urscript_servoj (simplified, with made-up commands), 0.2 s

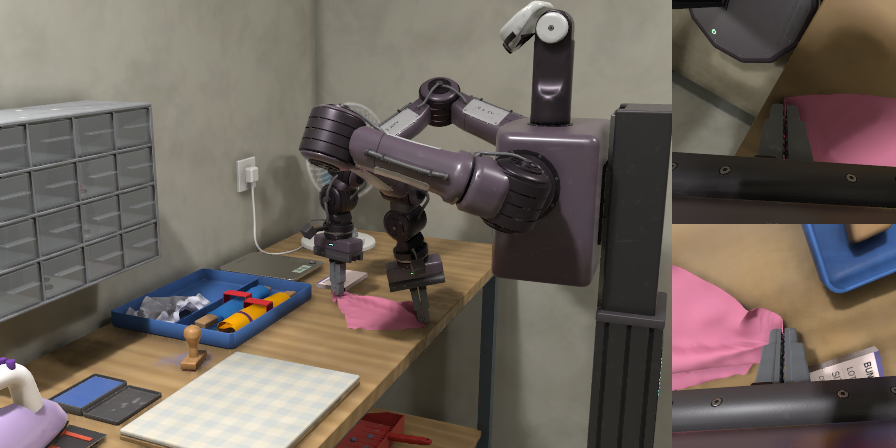R joints 112 17 -126 92 -57 21 -85, 513 -76 842, 0 5 -100, 94 -35 -1, 2. L joints 111 22 -116 129 -53 10 127, 284 12 843, -14 -16 -98, 91 36 -19, 2. Torso joints 649. Base. Camera -156 1450 1405, 39 -89 -24, -92 -40 -1
right: servoj([1.9572, 0.3015, -2.1996, 1.5982, -1.0027, 0.3619, -1.4912])
right: rq_move(251)
left: servoj([1.9318, 0.3765, -2.0194, 2.2478, -0.9285, 0.1698, 2.2233])
left: rq_move(251)
set_torso([0.649])
set_base([0.000, 0.000, 0.0000])

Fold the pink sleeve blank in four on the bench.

right: servoj([1.9428, 0.2677, -2.1849, 1.5683, -1.0064, 0.3696, -1.4703])
right: rq_move(255)
left: servoj([1.9418, 0.4359, -2.0414, 2.2741, -0.9353, 0.1640, 2.1874])
left: rq_move(248)
